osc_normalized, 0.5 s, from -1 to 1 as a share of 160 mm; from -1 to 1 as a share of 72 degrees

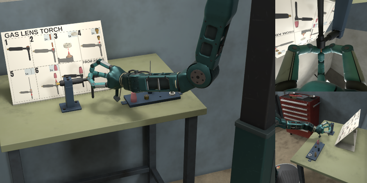R 608 111 1002, 93 36 6, -34 79 50, 5, tips 0 -11 136, 10 6 136, -8 5 136. Base. Camera -682 1144 1771, 62 -63 -46, -72 -70 -2

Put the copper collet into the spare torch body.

[0.000, 0.000, 0.000, 0.000, 0.000, 0.000, 0.89, 0.000, -0.026, 0.007, 0.032, 0.032, 0.020, -0.013, 0.014, 0.006, 0.000, 0.000, 0.000]
